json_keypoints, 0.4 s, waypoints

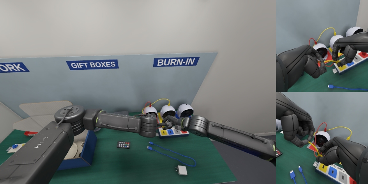R 427 -186 948, -3 47 -88, 100 7 1, 2, tips 14 30 104, 20 45 105, 5 44 105, -8 34 49, -18 33 44. L 427 -138 976, 0 -37 -93, -100 -1 0, 0, tips 14 -33 91, 16 -45 91, 6 -38 55, -9 -35 49, -18 -34 44. Base. Camera 139 -9 1461, 78 -6 -63, -8 -100 0
{"right": {"points": [429.8, -242.7, 1054.0, 415.5, -187.0, 948.1, 438.0, -185.4, 948.3], "thumb": [13.6, 29.6, 104.2], "index": [19.9, 45.0, 105.2], "middle": [5.3, 44.3, 105.1], "ring": [-8.2, 33.8, 49.4], "little": [-17.6, 32.7, 44.5]}, "left": {"points": [427.4, -93.5, 1087.6, 417.5, -138.3, 976.3, 437.5, -138.2, 976.2], "thumb": [14.4, -33.0, 90.5], "index": [15.8, -44.7, 91.4], "middle": [5.6, -37.6, 54.7], "ring": [-8.7, -35.2, 48.6], "little": [-18.2, -34.2, 44.5]}, "base": [0.0, 0.0, 0.000]}

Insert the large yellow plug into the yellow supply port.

{"right": {"points": [430.0, -242.8, 1054.2, 417.0, -187.1, 948.3, 436.9, -185.7, 948.4], "thumb": [14.5, 40.6, 100.6], "index": [18.7, 40.0, 103.3], "middle": [4.6, 38.5, 102.6], "ring": [-8.3, 34.8, 47.7], "little": [-17.5, 33.7, 43.8]}, "left": {"points": [427.4, -93.4, 1087.7, 409.8, -138.3, 976.3, 445.2, -138.1, 976.3], "thumb": [13.4, -20.3, 91.5], "index": [13.8, -58.5, 91.8], "middle": [5.6, -36.7, 62.7], "ring": [-8.7, -34.7, 52.1], "little": [-18.0, -32.9, 49.6]}, "base": [-0.1, 0.0, 0.000]}
